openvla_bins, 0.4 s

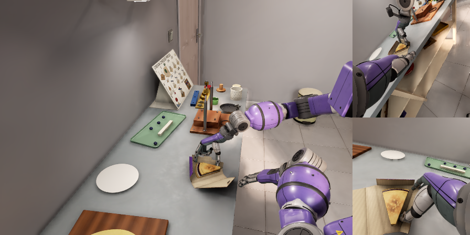R 128 188 1087, -15 98 12, -91 -18 38, 55, tips 18 -1 124, 16 93 126, 6 43 73, -10 41 65. L 316 267 871, 7 89 45, 70 28 -66, 30, tips 64 -99 77, 26 -141 100, 4 -147 108, -17 -138 105. Base. Camera 703, -3 -88 -48

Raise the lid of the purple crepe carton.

128 128 128 128 128 128 147 128 128 128 128 128 128 128 128 128 128 128 128 125 134 133 128 128 128 76 125 127 128 128 128 128 128 124 124 128 125 125 128 128 128
